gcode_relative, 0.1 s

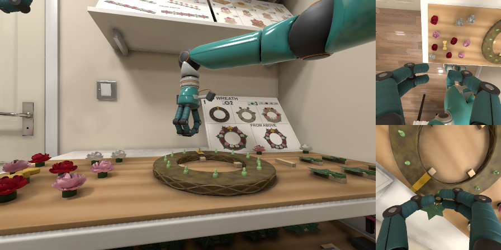R 616 -91 944, -1 0 -100, -77 64 1, 9, tips 0 -15 129, 12 9 129, -12 13 131. L 480 285 1178, 0 0 -100, 0 -100 0, 32, tips 0 25 130, 12 -24 131, -12 -24 131. Base. Head -9 0. Camera 184 -14 978, 99 -16 0, -16 -99 0

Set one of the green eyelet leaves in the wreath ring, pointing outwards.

T1 G91 G1 X1.6 Y3.9 Z0.1 A0.1 B0.1 C0.2 S0.0
T2 G91 G1 X0.0 Y0.0 Z0.0 A0.0 B0.0 C0.0 S32.5
